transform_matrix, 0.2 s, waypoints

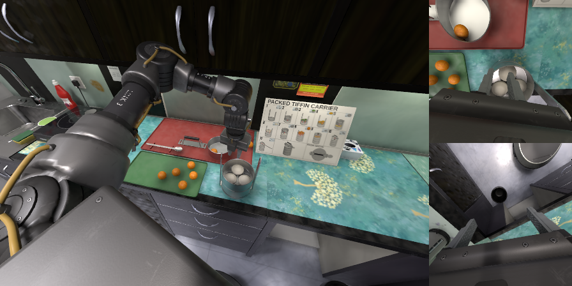R 355 -524 326, 0 0 -100, 0 100 0, 110. L 547 215 156, 14 1 -99, 10 -99 0, 30. Base. Head 33 44. Camera 119 43 658, 61 39 -69, 54 -84 0
right matrix: -1.000 0.000 0.000 0.355 0.000 1.000 0.001 -0.524 0.000 0.001 -1.000 0.326; gripper: 0.110
left matrix: 0.985 0.104 0.139 0.547 0.103 -0.995 0.012 0.215 0.140 0.002 -0.990 0.156; gripper: 0.030
base: 0.000 0.000 0.000
head: 0.570 0.768

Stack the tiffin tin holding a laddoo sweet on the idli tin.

right matrix: -1.000 0.000 0.000 0.355 0.000 1.000 0.000 -0.524 0.000 0.000 -1.000 0.327
left matrix: 0.953 -0.128 0.275 0.571 -0.122 -0.992 -0.039 0.253 0.277 0.003 -0.961 0.149
